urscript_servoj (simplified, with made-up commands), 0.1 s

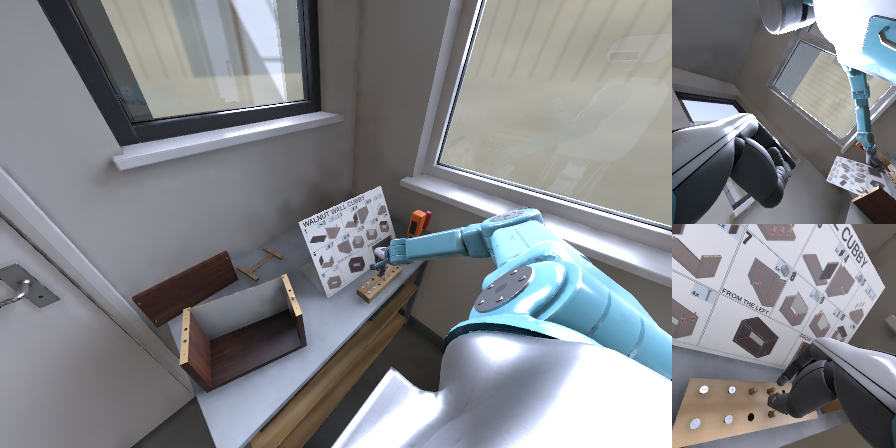R joints 25 73 -62 79 28 -31 82, 396 -582 843, 0 0 -100, 80 -60 0, 7, tips 15 31 125, 15 62 126, 6 44 75. L joints 5 27 14 123 116 -71 -59, 355 161 1193, 27 -81 -51, -3 52 -85, 0, tips 21 -44 80, 17 -48 124, 6 -44 74. Torso joints 419. Base. Head -44 37. Camera 97 -61 1491, 58 -56 -59, -70 -72 0
right: servoj([0.4390, 1.2823, -1.0815, 1.3830, 0.4857, -0.5373, 1.4376])
right: rq_move(237)
right: set_thumb([0.015, 0.031, 0.125])
right: set_index([0.015, 0.062, 0.126])
right: set_middle([0.006, 0.044, 0.075])
left: servoj([0.0932, 0.4742, 0.2387, 2.1494, 2.0285, -1.2452, -1.0374])
left: rq_move(255)
left: set_thumb([0.021, -0.044, 0.080])
left: set_index([0.017, -0.048, 0.124])
left: set_middle([0.006, -0.044, 0.074])
set_torso([0.419])
set_base([0.000, 0.000, 0.0000])
set_head([-0.7732, 0.6372])

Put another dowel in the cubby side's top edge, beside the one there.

right: servoj([0.4795, 1.2454, -1.1420, 1.3220, 0.4670, -0.5068, 1.4585])
left: servoj([0.0912, 0.4733, 0.2393, 2.1486, 2.0290, -1.2462, -1.0398])
set_head([-0.7705, 0.6383])
